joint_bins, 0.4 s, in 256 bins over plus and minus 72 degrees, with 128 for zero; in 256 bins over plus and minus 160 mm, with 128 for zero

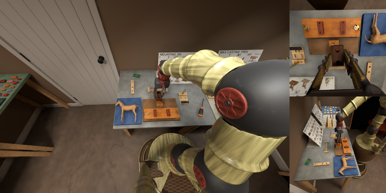R joints -10 -7 27 112 1 49 6, 451 79 157, 0 2 -100, -6 100 2, 43. Torso joints 176. Base. Head 0 58. Camera 43 192 802, 52 0 -85, 0 -100 0

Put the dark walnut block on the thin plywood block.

131 127 130 131 128 124 127 65 128 128 128 128 128 128
